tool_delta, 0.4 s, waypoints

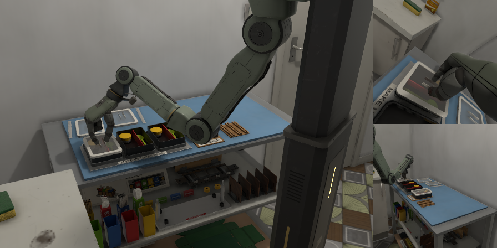R -322 697 1257, -1 100 0, -91 -1 -41, 8, tips 19 35 148, 21 71 150, 9 54 76, -14 51 68. Base. Camera 1599, 0 45 89, 100 -1 0

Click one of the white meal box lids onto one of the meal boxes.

R500499495502500500492t501513497i502487496m500500500r500500500 B500500500
